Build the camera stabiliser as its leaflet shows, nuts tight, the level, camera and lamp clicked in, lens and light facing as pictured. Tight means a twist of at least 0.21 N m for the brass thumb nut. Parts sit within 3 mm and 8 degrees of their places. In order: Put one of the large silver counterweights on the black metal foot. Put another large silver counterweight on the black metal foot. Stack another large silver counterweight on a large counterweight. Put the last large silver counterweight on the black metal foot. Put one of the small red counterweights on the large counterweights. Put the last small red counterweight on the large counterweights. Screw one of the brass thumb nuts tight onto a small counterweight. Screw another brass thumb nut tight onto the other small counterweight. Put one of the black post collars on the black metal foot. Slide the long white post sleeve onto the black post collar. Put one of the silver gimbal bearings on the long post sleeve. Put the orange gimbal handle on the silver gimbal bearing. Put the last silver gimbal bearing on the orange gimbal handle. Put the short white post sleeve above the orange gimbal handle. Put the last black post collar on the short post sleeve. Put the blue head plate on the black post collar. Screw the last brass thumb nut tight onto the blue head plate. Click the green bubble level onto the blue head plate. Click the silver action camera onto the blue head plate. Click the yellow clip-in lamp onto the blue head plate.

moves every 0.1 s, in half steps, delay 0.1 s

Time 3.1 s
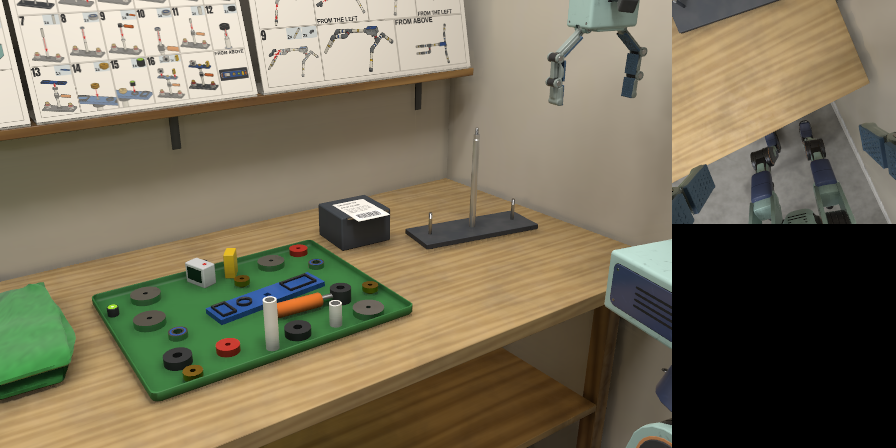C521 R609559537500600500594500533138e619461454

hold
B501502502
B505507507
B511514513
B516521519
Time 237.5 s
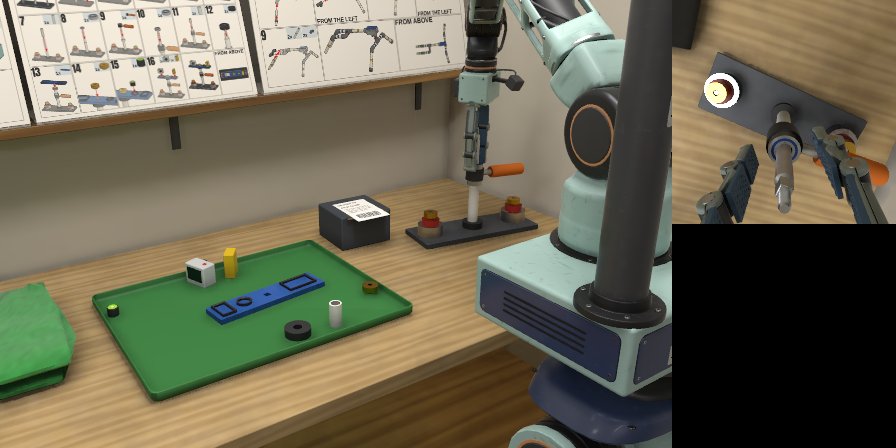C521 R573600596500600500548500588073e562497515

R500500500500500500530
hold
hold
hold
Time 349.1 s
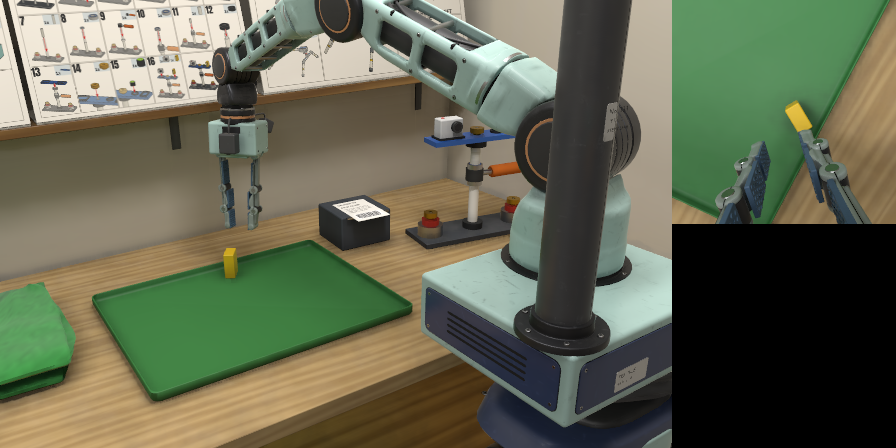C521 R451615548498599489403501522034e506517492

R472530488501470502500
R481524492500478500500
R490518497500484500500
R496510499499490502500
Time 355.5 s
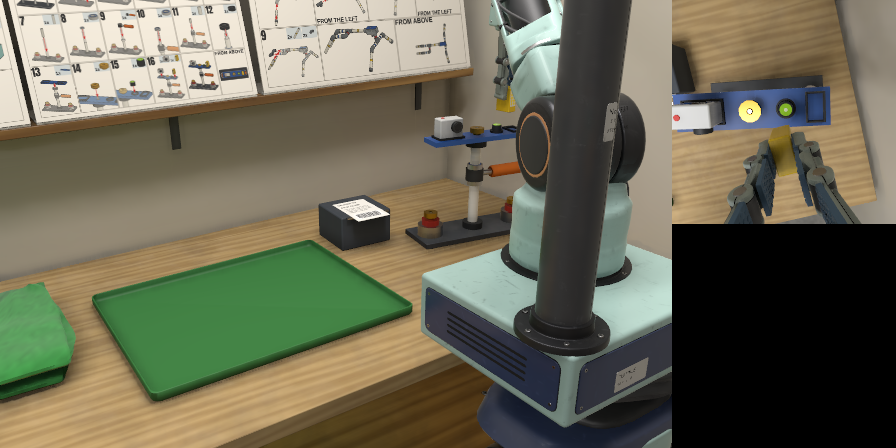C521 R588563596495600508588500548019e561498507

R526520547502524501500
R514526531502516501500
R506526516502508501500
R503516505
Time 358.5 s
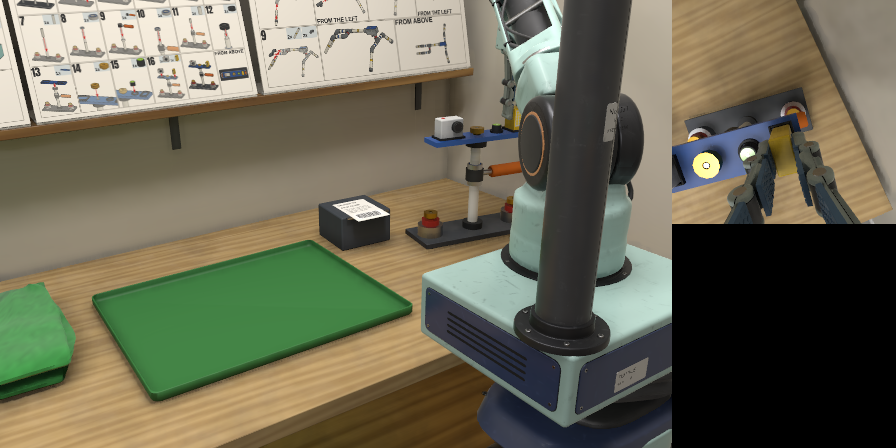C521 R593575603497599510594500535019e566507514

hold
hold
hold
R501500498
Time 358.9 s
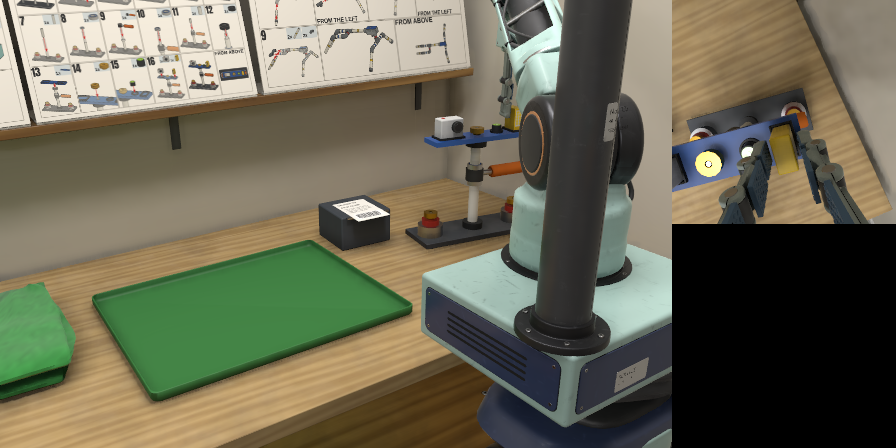C521 R593574603496599510594500535030e566508514

R502482492
R504464487
R508452481e495480488
R509448476
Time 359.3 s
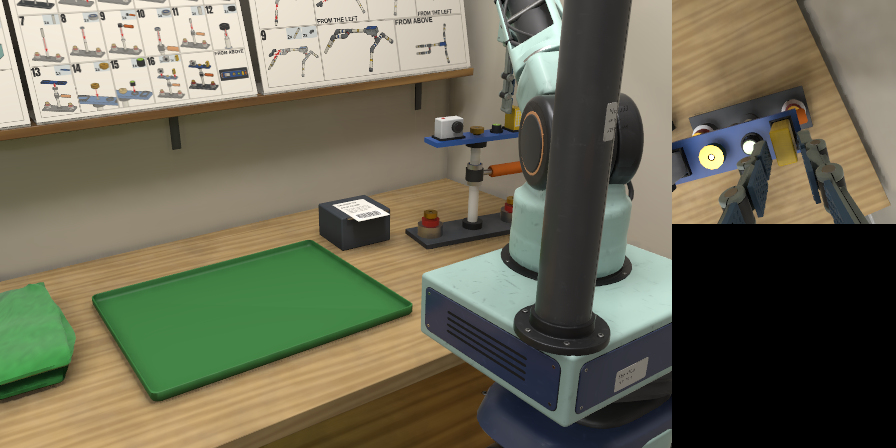C521 R594569601496599510594500535030e566504512

R508448457
R511452434
R514458417
R516464411
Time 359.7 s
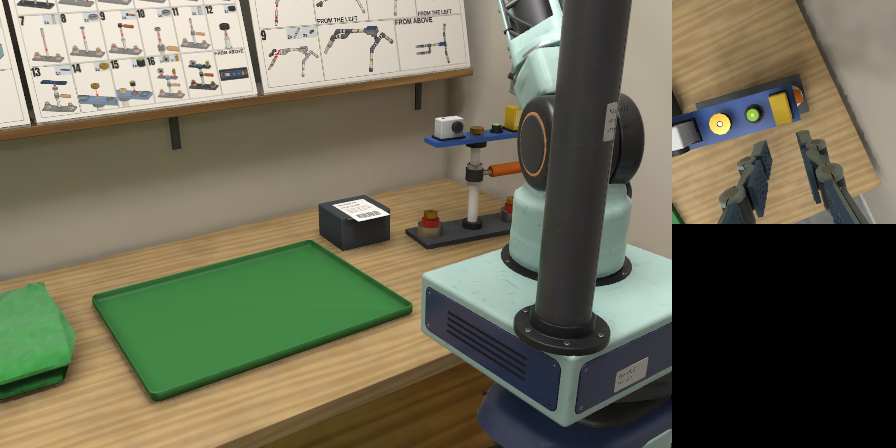C521 R596559590496599510594500535030e561490502

R513472418
R509480432
R508488452
R505492468
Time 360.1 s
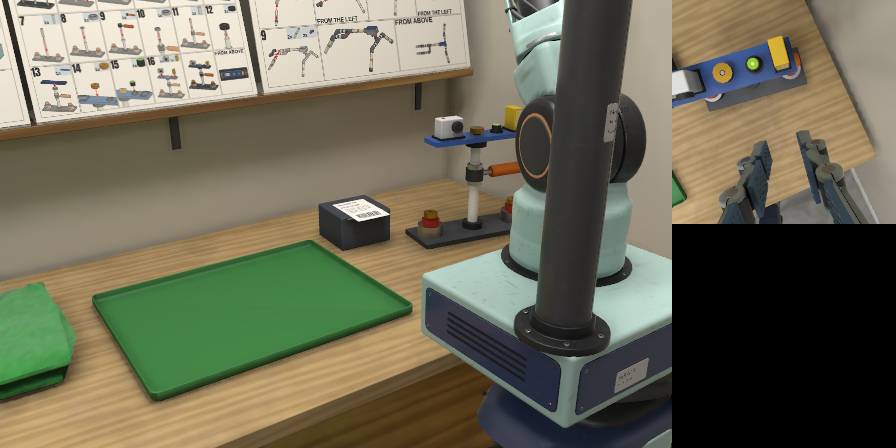C521 R599553574496599510594500535030e558479489

R504496485
hold
hold
hold
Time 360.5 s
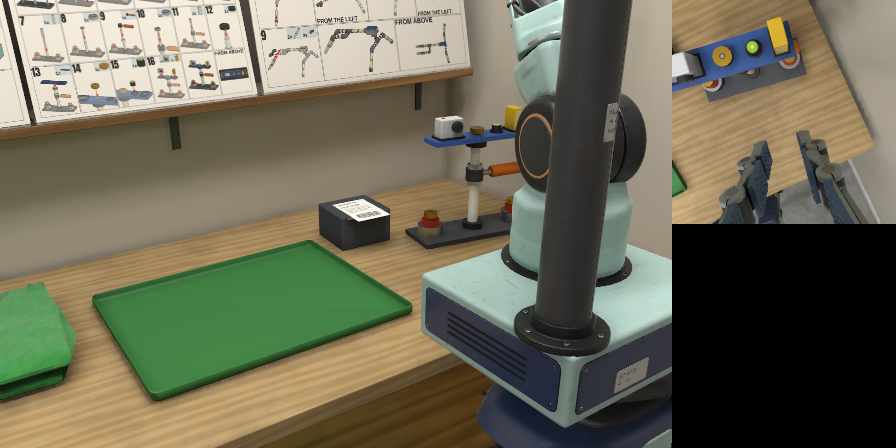C521 R599552571496599510594500535030e558478488

hold
hold
hold
hold
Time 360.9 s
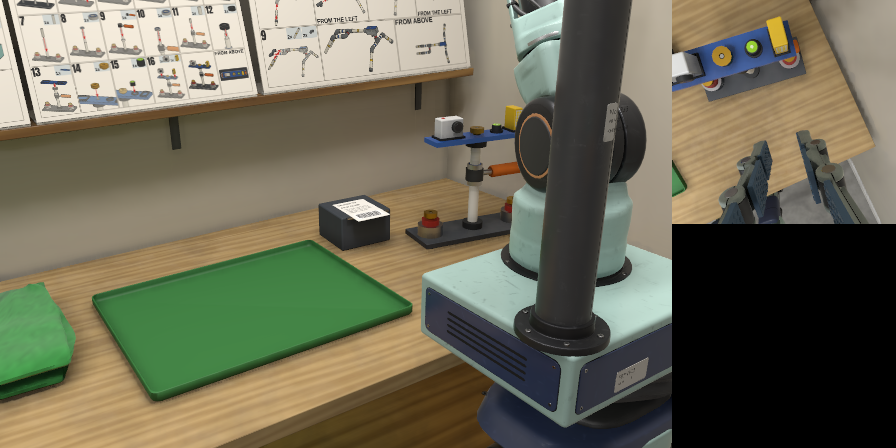C521 R599552571496599509594501535030e558478488

hold
hold
hold
hold
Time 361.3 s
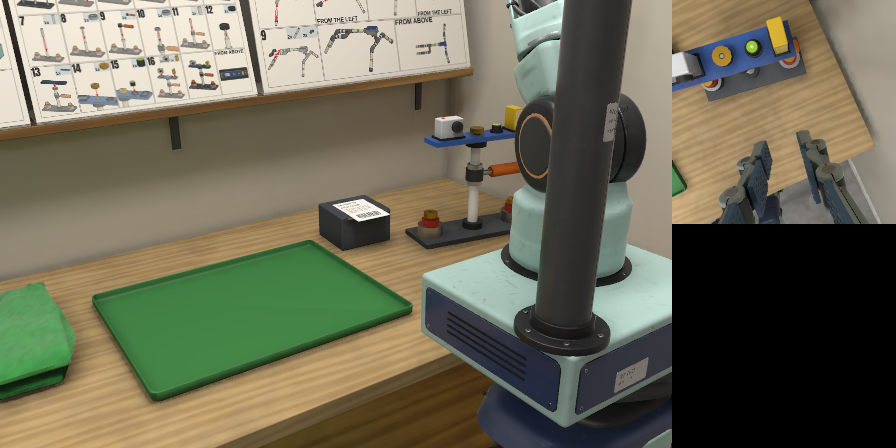C521 R599552571496599509594501535030e558478488

done
